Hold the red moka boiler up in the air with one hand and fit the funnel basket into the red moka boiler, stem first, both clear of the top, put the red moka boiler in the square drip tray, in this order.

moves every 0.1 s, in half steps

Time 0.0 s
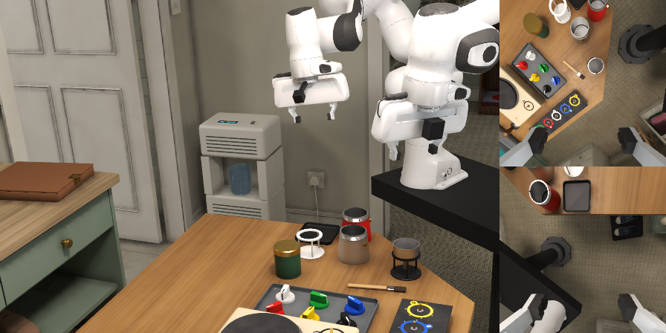C520 R532633691507598481408514537080e587568804 L572618572488599508591508541080e692552604

hold
R500500500500514498500 L500506502502498502500
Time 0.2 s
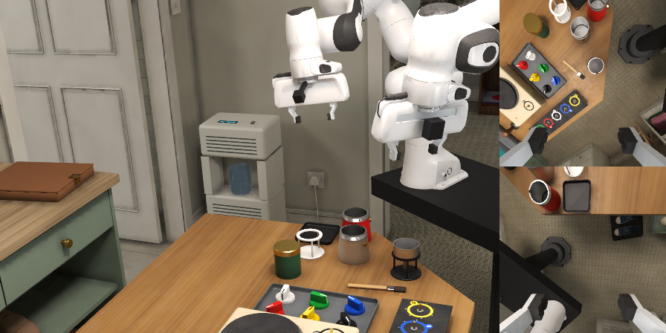C520 R532633691507598481409514538080e587568804 L572618572487599508591508542080e692552604

R500500500502534494500 L502514504506496502500
R500500500505560488500 L503528508510490507500
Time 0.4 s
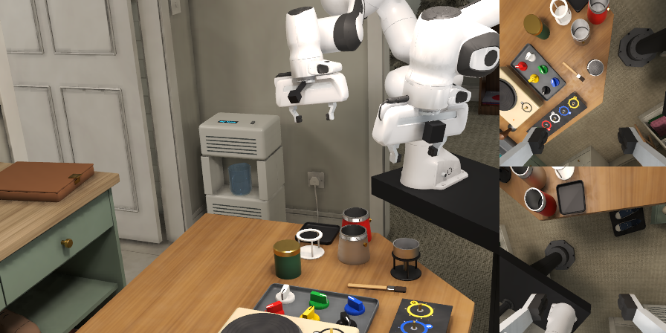C520 R532633691507598481417517553080e588567803 L572620573486598511589508544080e692552604

R500500500507586482500 L503544512513486509500
R500500500507600480500 L507556519517482511500
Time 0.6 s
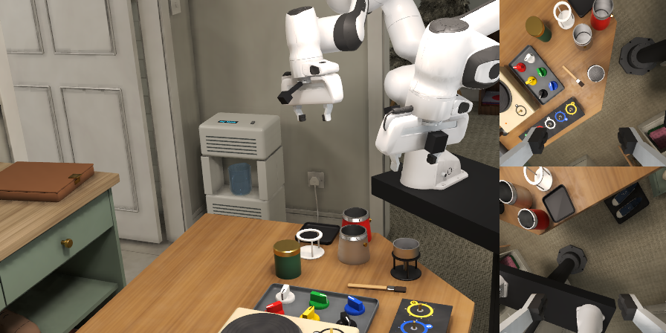C520 R532633691507598481435519574080e592563800 L572624574483597514587509548080e693552605

R500500500507602480500 L507564521521480516500
R500500500507602480500 L506568523523478518500
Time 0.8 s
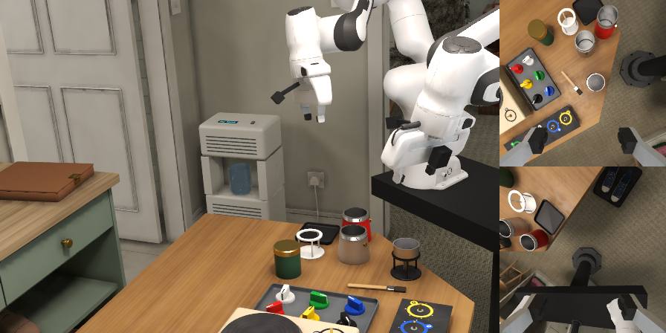C520 R532633691507598481481520596080e597559796 L573633577474594522581510558080e694552605

R500500500507602480500 L506568523523478516500
R500500500507600480500e528482472 L507570521523478516500
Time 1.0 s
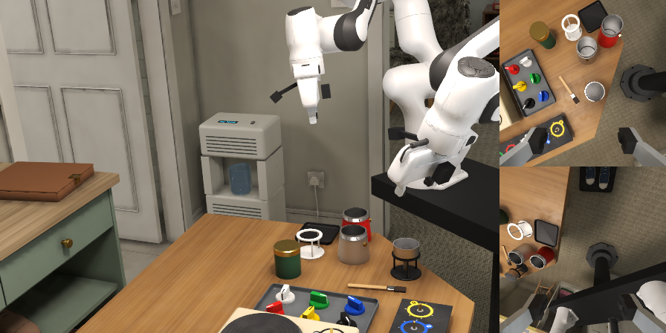C520 R532633691507598481522517596080e601556792 L573641579466590527575509565080e694552605

R500500500507600480500e524486476 L507570521523478516500
R500500500507602480500e524486474 L506570523523478516500
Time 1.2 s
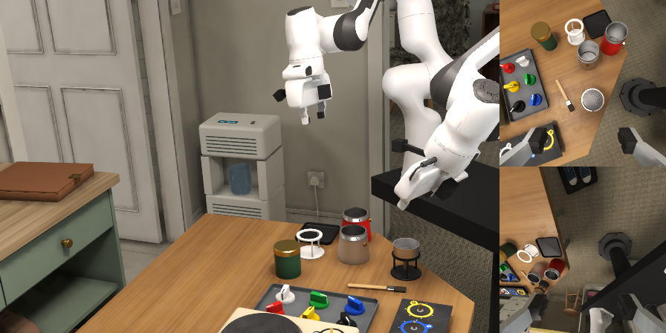C520 R532633691507598481559511580080e604555789 L574649582458585532569507572080e692552605

R500502500507602480500e524488474 L506568523523478516500
R500500500507600480500e522490476 L507564519521478514500
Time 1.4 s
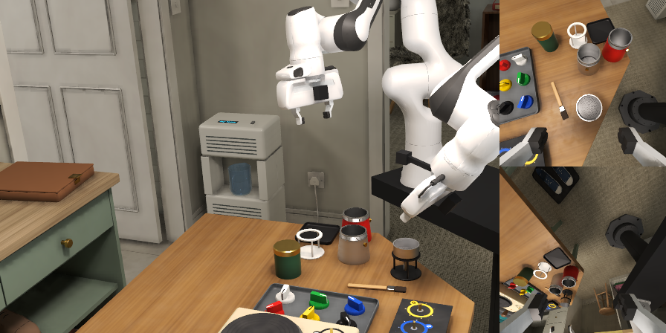C520 R532633691507598481586504550080e607553786 L575656584450579535562505578080e690553605

R500500500507600480500e518492479 L505556516519480511500
R502500500509600481500e515494481 L505542512515486509500
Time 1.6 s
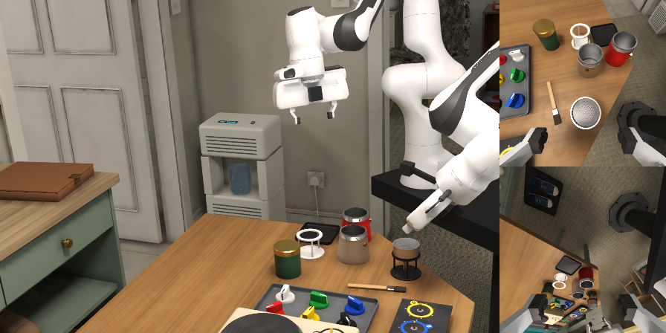C520 R532633691507598481599495513080e609552784 L576662586444575536556502583080e687554604

R500500500509600481500 L503528510510490507500
R500502500507600480500 L502516504
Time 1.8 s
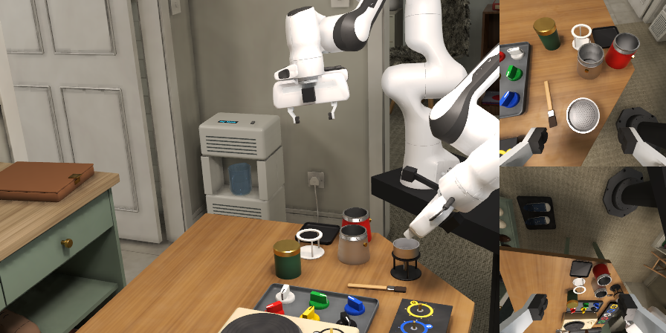C520 R532633691507598481596488473080e611552781 L576665587441572536553501585080e685554604

R500500500507600480500 L500506502502498500500
R500500500507602480500
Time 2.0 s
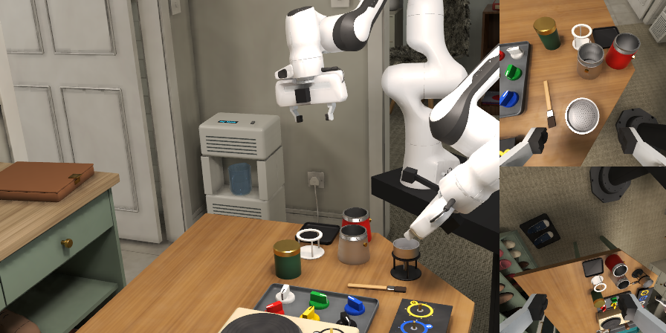C520 R532633691507598481582483446080e613551779 L576665587441572536553500585080e685555604

R500500498507600480500 L500502500
R500500500507592482500
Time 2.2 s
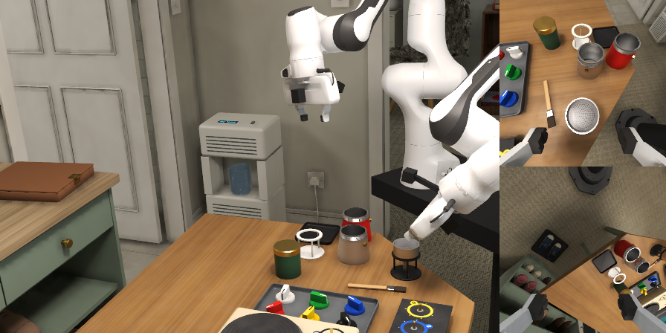C520 R532633691507598481553480418080e614551778 L576665587441572537553500585080e684555604

R500500502507578484500
R505508490501556480500
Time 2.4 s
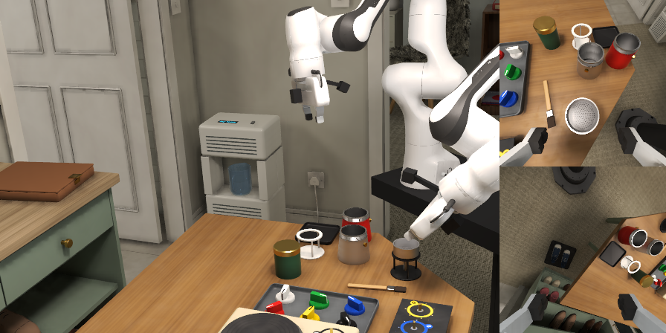C520 R532634691508598481518480404080e615550776 L576665587441572537553500585080e684555604

R508522475496532476500
R511532463492520471500
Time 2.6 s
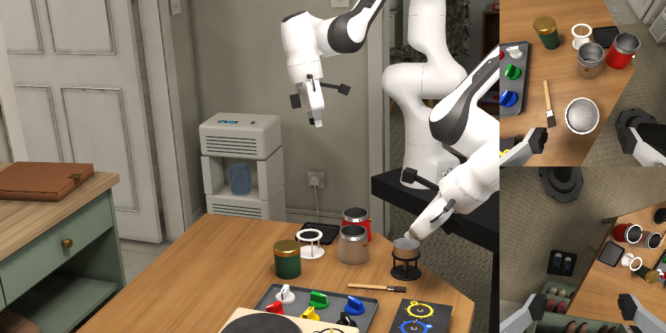C520 R533637687516596478505476403080e613550773 L576665587441572537553500585080e685555604

R513532461490518469500
R511528463490518469500
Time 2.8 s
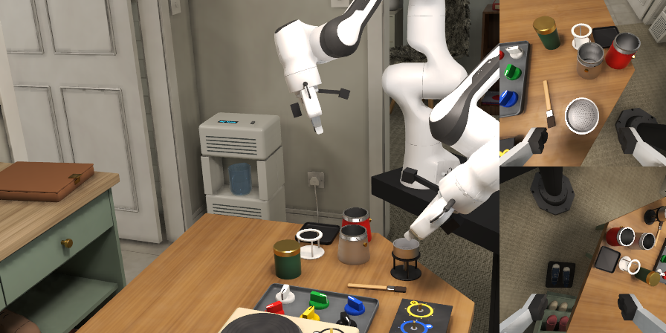C520 R534640683525593472495473404080e611550767 L576665587441572537553500585080e684555604

R511530463490518469500
R511530463490518471500
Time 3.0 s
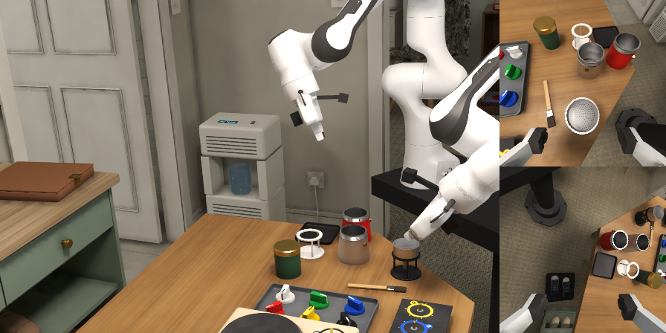C520 R536644679534588467484471406080e609551761 L576665587441572537553500585080e684555604

R511530463490518471500
R513530461488518469500
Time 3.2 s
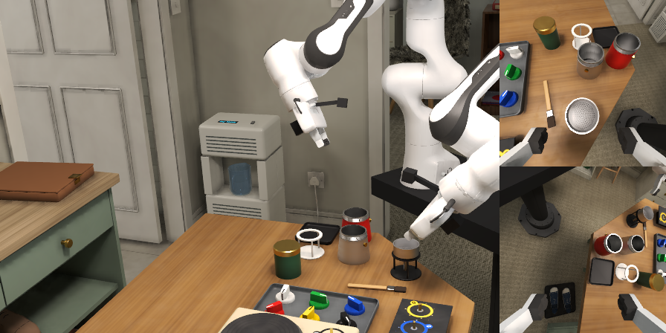C520 R537647674541583461474470408080e607552756 L576665587441572537553500585080e685555604

R511530463488520469500
R509530465490520469500
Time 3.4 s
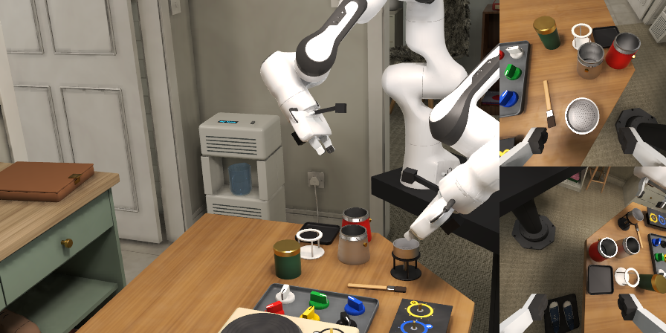C520 R538650670547576455463470412080e605553750 L576665587441572537553500585080e685555604

R511530463490518469500
R511530461490518469500
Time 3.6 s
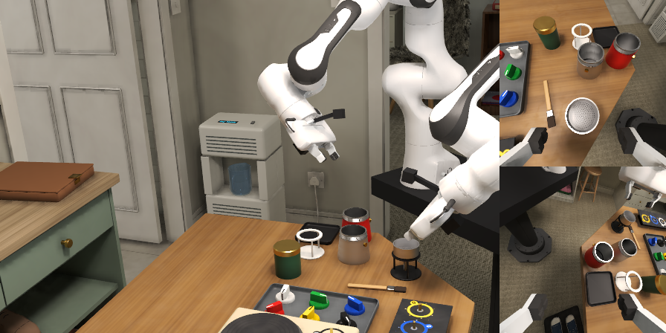C520 R540654666552568449454472416080e602555745 L576665587441572537553500585080e685555604

R511528463490520471500e484522451
R511530465488520469500
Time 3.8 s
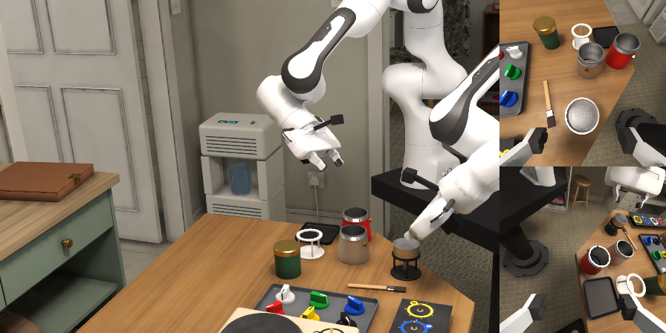C520 R541657662555560442445475421080e600558739 L576665587441572537553500585080e685555604

R511530463488520469500
R509530463490520469500
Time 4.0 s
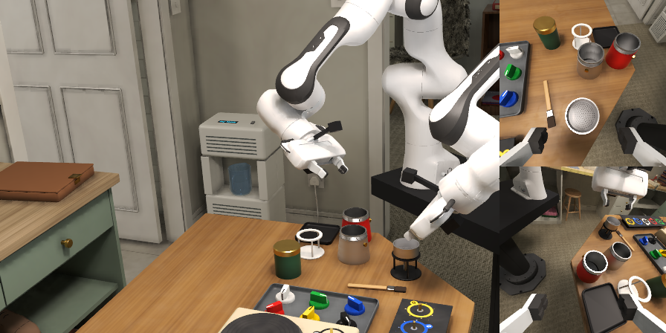C520 R542660657557551436436479426080e598561734 L576665587441572537553500585080e685555604

R509528463490518469500
R509530463490518471500
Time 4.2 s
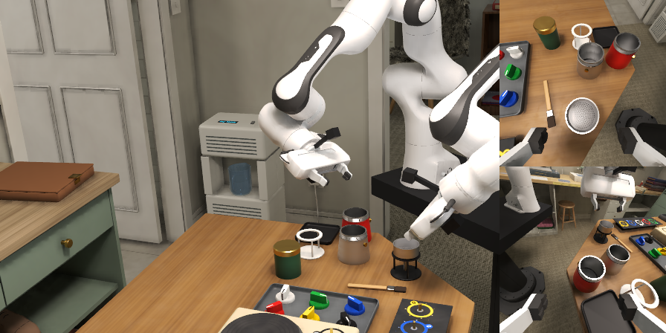C520 R543663653558542430429485431080e596564730 L576665587441572537553500585080e685555604

R509530465490520471500
R510526467490520471500
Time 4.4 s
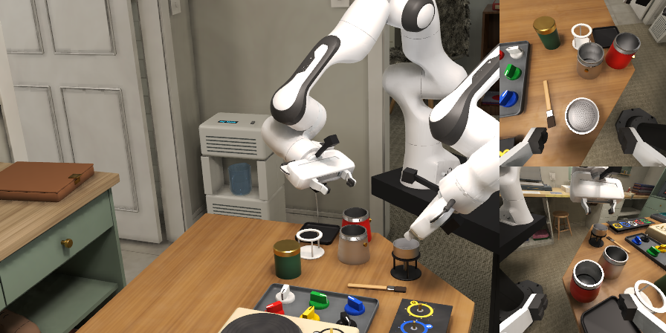C520 R544666650557536426424489436080e594567727 L576665587441572537553500585080e684555604

R508526471490518473500
R506520476491512479500
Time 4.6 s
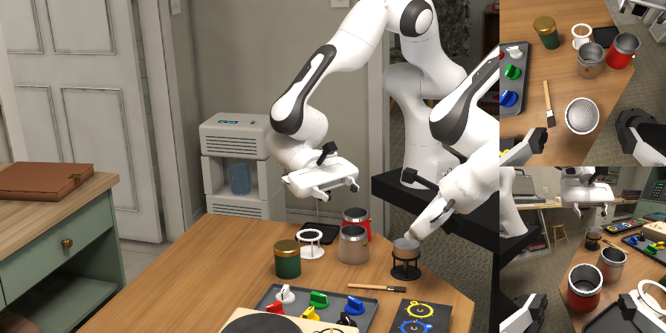C520 R545669646555525420418497443080e592569724 L576665587441572537553500585080e684555604

R503514482495508486500
R501508490497506492500
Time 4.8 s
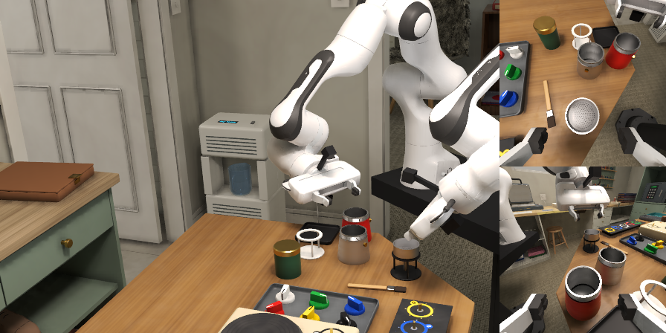C520 R545670644554522419417500445080e590571722 L576665587441572537553500585080e684555604

R502504496
hold
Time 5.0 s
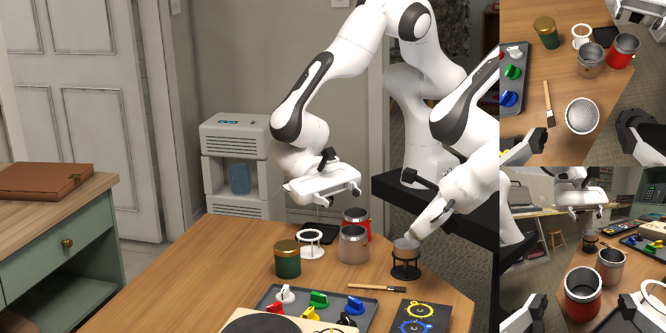C520 R545671644553521418416500445080e590572722 L576665587441572537553500585080e685555604

hold
R500500498
R505506492 L496506502
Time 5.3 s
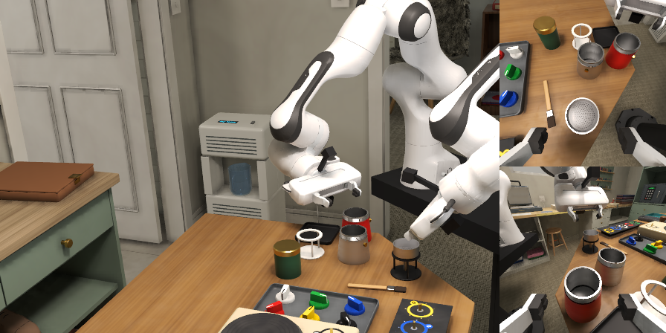C520 R545671643553521418416500445080e590572722 L576665587441572537553500585080e685555604

R509514487 L494514504
R516524477 L489526507
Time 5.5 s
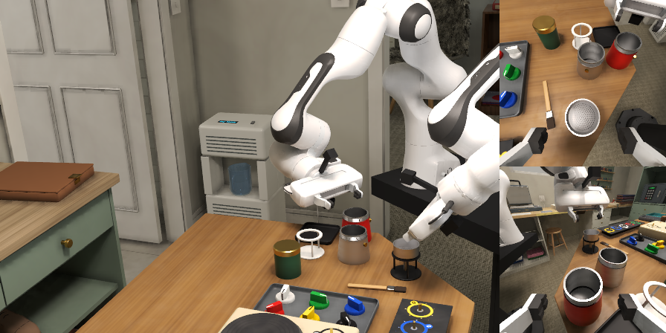C520 R546672642554521418416500445080e590572721 L575667587441572537553500585080e683555603

R520528469 L485532509
R520528467 L483534511
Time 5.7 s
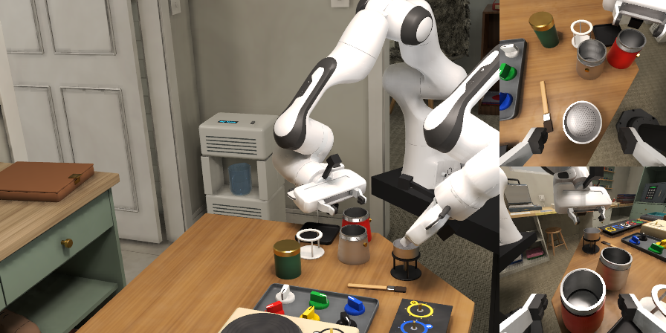C520 R548674640554521418416500445080e590574719 L574669588441572537553500585080e680557603

R518524473500502500500 L485528509
R514518479 L489522509
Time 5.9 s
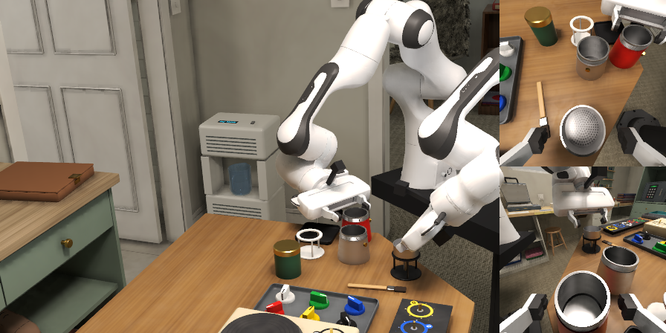C520 R550678635553521418416500445080e590576717 L572674589442572537553500585080e676558602

R509514485 L492514505
R505506492 L496506504
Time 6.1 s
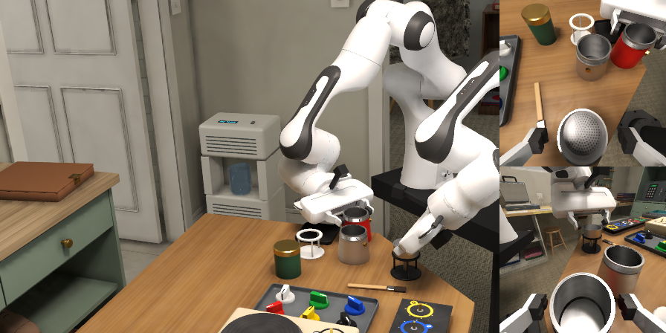C520 R551680634553521418416500446080e590577716 L571675590441572537553500585080e675559602

L500502502
hold
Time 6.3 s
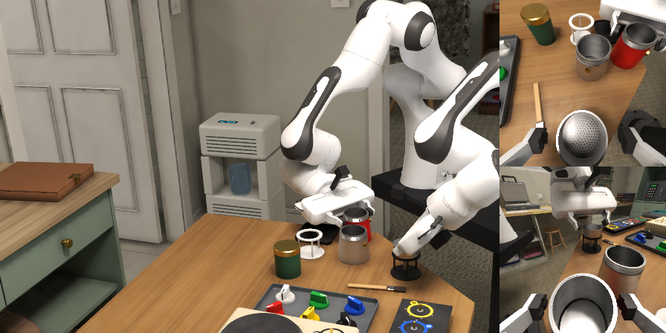C520 R552680633553521418416500446080e590577715 L571675590441572537553500585080e674559602

R500500500500500500460 L500500498500500500460
R500500500500500500460 L500500500500500500460
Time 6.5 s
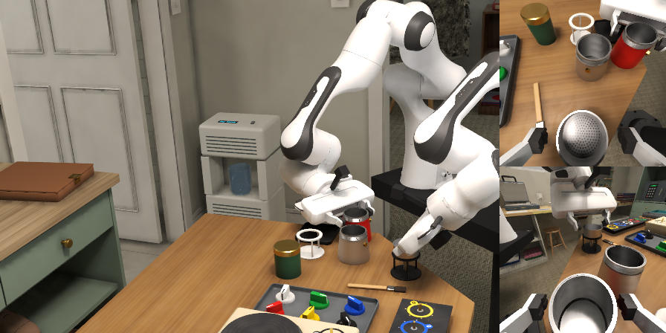C520 R552680633553521418416500446080e590577715 L571676590441572537553500585080e674559602

R500500500500500500460 L500500500500500500460
R500500500500500498460
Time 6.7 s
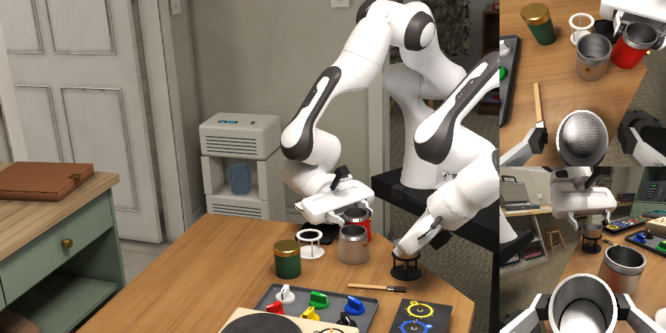C520 R552680633553521418416500446065e590577715 L571676590441572537553500585080e674559602

R500500500500500500490
R500500500500500500490 L500500500500500500460
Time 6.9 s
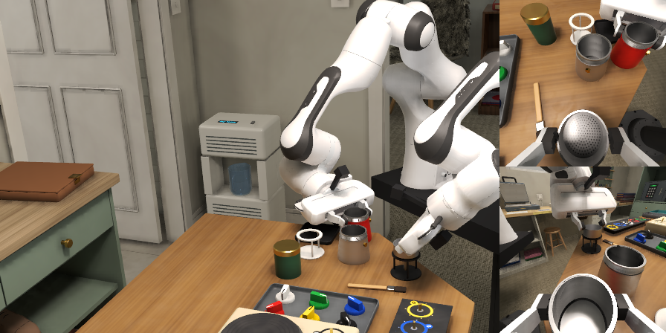C520 R552680633553521418416500446065e590577716 L571676590441572537553500585056e674559602

R500500500500500500490 L500500500500500500490
L500500500500500500490
L500500500500500500490
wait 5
R500492500e508498499 L500488500
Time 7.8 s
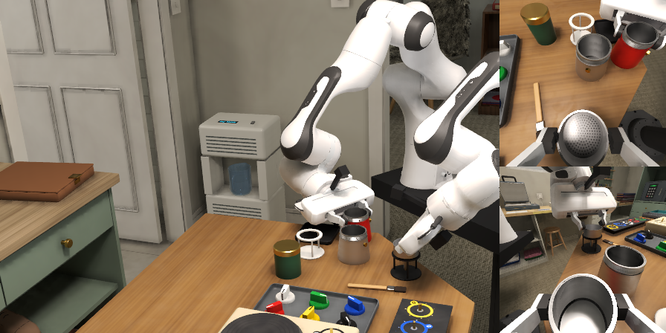C520 R552680633553521418416500446065e590577716 L571676590441572537553500585056e674559602

R500482500 L500472500
R500466500 L500450500
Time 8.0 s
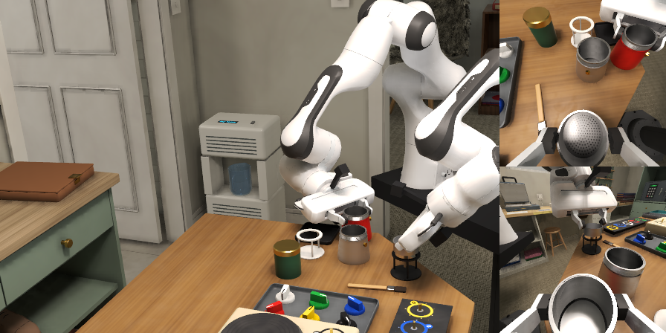C520 R552678633553521418416500446065e592576716 L571673590441572537553500585056e676558602

R498456502 L500436504
R500446500 L495422514500504500500
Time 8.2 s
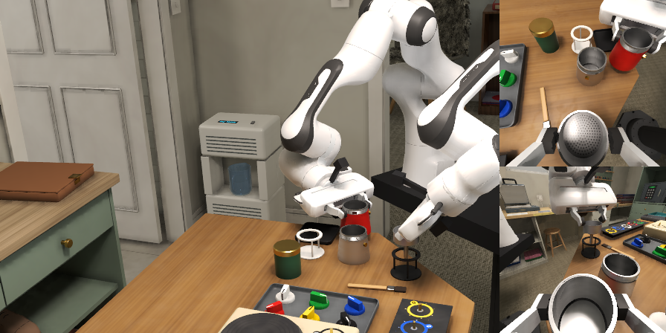C520 R551675634553521418416500446065e593573718 L571668590441572537553500585056e681556604

R502440498 L490416525500508502500
R500444500 L483422547500514500500
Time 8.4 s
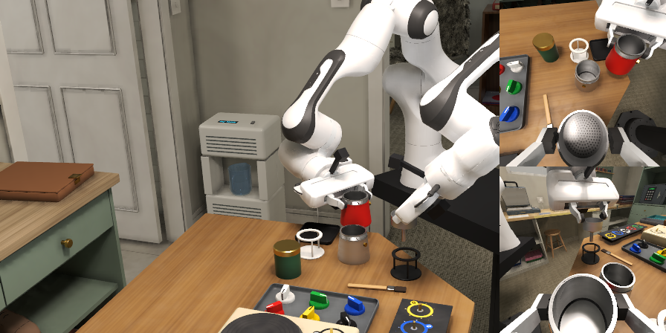C520 R552667633553521418416500446065e594570721 L569656593442572538556500583056e686554606

R500452500 L477432565500518500500
R498466498 L471442574500522502500
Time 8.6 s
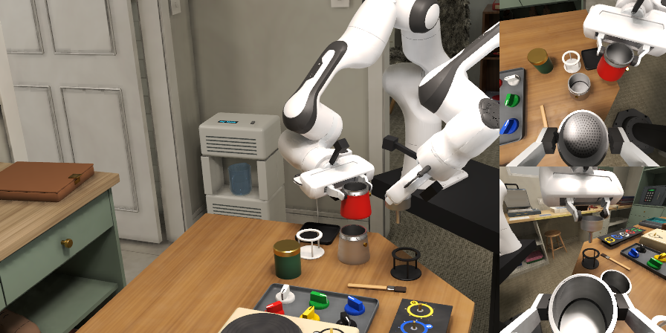C520 R552661633553521418416500446065e596567724 L567649600446572542561500579056e689553607

R500478498 L472444576500522502500
R500490500 L472446576500522500500
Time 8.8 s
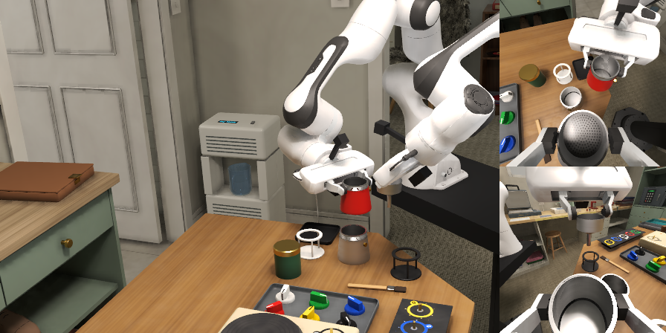C520 R552659633553521418416500446065e596566725 L564643608449572547568500574056e690553609

L470448578500520500500
L467464574502516500500
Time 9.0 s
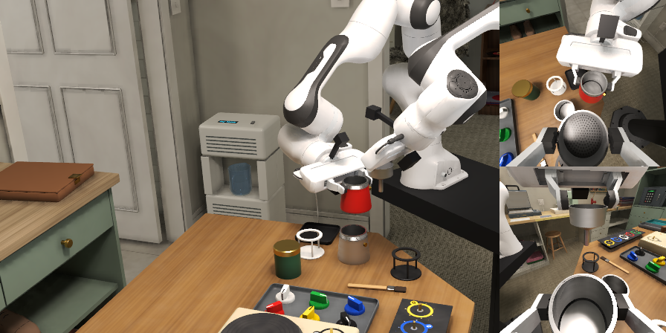C520 R552659633553521418416500446065e597566726 L560637617453573550573500568056e689553609

L463480571502510502500
L463498567502506502500
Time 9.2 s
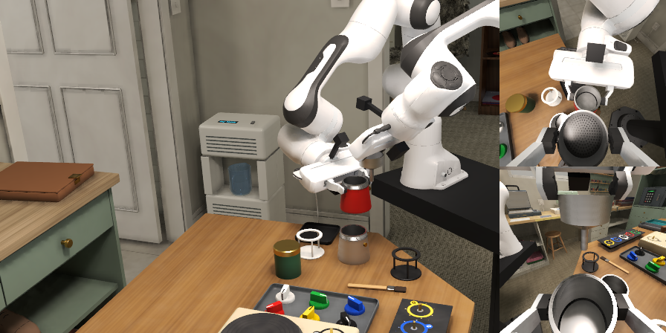C520 R552659633553521418416500446065e596566726 L558635623455572552576500565056e687554610

L466510558
L475526536
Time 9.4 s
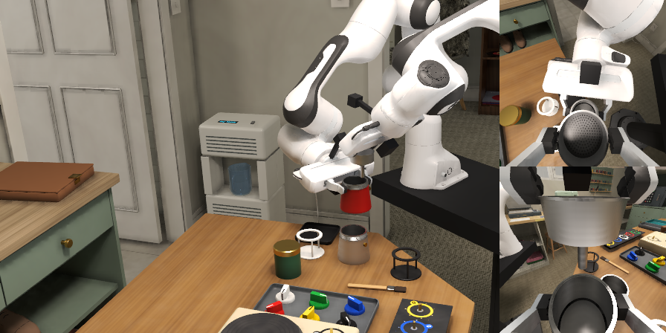C520 R552659633553521418416500446065e596566726 L552635632456572554577500564056e683555611

L489534517
L498534506
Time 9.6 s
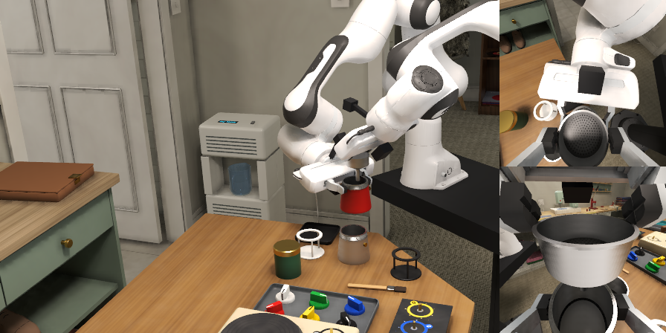C520 R552659633553521418416500446065e596566726 L551638634456572554577500564056e680556611

L500528502
L500516500
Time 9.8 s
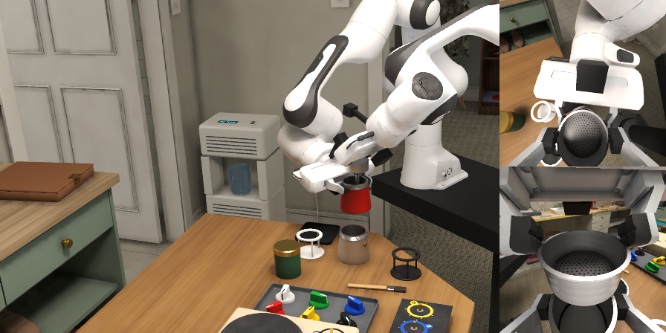C520 R552659633553521418416500446065e596566726 L551642634455572554577500564056e678557611

hold
L500500500
hold
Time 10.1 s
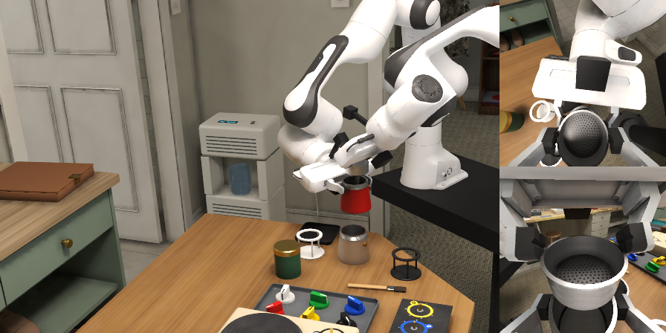C520 R552659633553521418416500446065e596566726 L551643634455572554577500564056e678557611

hold
hold
L498510504498500500500
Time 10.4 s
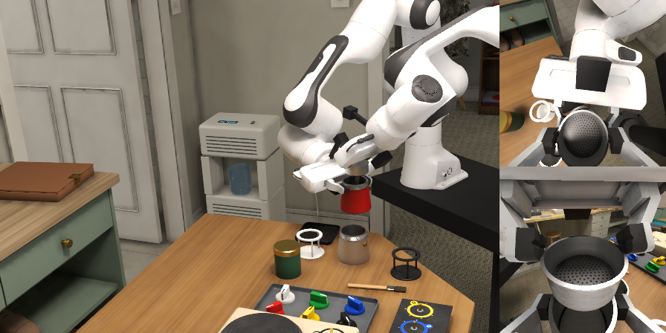C520 R552659633553521418416500446065e596566726 L551643634455572553577500564056e678557611

L495518510
L495522512
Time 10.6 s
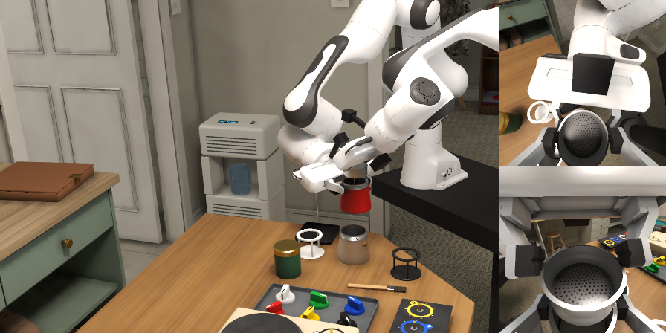C520 R552659633553521418416500446065e596566726 L550645636456572553577500564056e676558611

L496518506
L498516502500502500500
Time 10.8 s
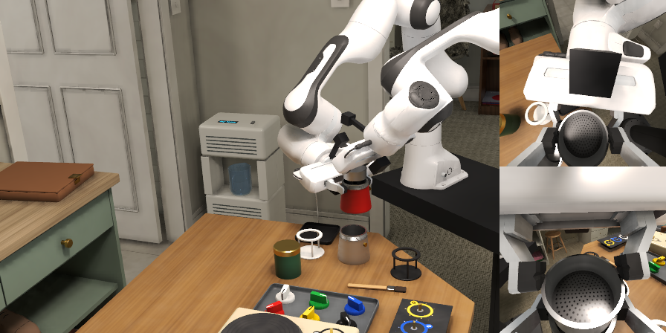C520 R552659633553521418416500446065e596566726 L550647636456572553577500564056e675558611

L500512502500504500500
L500508500500510500500
